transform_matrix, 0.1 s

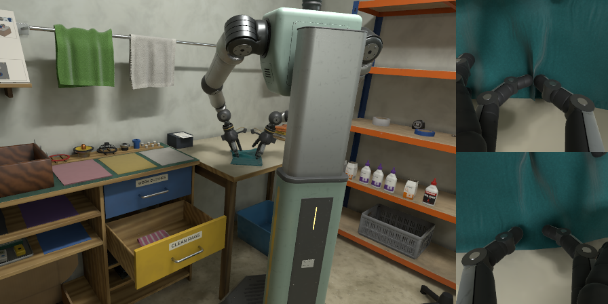R 562 -25 780, 14 31 -94, 97 -21 8, 24, tips 0 -21 144, 23 102 130, 0 21 147, -23 99 133. L 589 87 778, -7 -36 -93, -98 20 -1, 0, tips 0 11 143, 23 -77 145, 0 -7 144, -23 -89 139. Base. Camera -1007 502 1286, 93 -21 -29, -20 -98 6
right matrix: 0.177 0.974 0.142 0.562 0.925 -0.214 0.314 -0.025 0.337 0.076 -0.939 0.780; gripper: 0.024; thumb: 0.000 -0.021 0.144; index: 0.023 0.102 0.130; middle: 0.000 0.021 0.147; ring: -0.023 0.099 0.133
left matrix: -0.191 -0.979 -0.068 0.589 -0.909 0.203 -0.364 0.087 0.370 -0.008 -0.929 0.778; gripper: 0.000; thumb: 0.000 0.011 0.143; index: 0.023 -0.077 0.145; middle: 0.000 -0.007 0.144; ring: -0.023 -0.089 0.139
base: 0.000 0.000 0.000

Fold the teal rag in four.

right matrix: 0.179 0.974 0.137 0.562 0.924 -0.214 0.318 -0.025 0.339 0.070 -0.938 0.781; gripper: 0.031; thumb: 0.000 -0.026 0.146; index: 0.023 0.102 0.129; middle: 0.000 0.022 0.147; ring: -0.023 0.103 0.129
left matrix: -0.187 -0.979 -0.081 0.587 -0.910 0.204 -0.362 0.087 0.371 0.006 -0.929 0.776; thumb: 0.000 0.003 0.140; index: 0.023 -0.078 0.145; middle: 0.000 0.006 0.138; ring: -0.023 -0.082 0.143
